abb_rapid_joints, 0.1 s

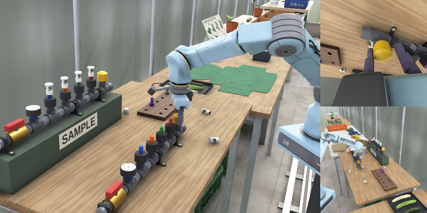R joints -20 55 -60 93 32 75 118, 595 -140 86, 0 0 -100, 24 97 0, 45. Torso joints 513. Base. Camera 1078 882 571, -35 -86 -37, -93 36 5
MoveAbsJ [-20.1,55.3,-60.0,93.1,31.6,75.2,118.3], vmax, fine, tool0;
g_MoveTo 44.6;
Set_torso [512.9];
Set_base [0.0,0.0,0.0];

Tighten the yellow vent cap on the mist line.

MoveAbsJ [-20.1,55.3,-60.0,93.1,31.6,75.2,118.2], vmax, fine, tool0;
Set_base [-0.1,0.0,0.0];
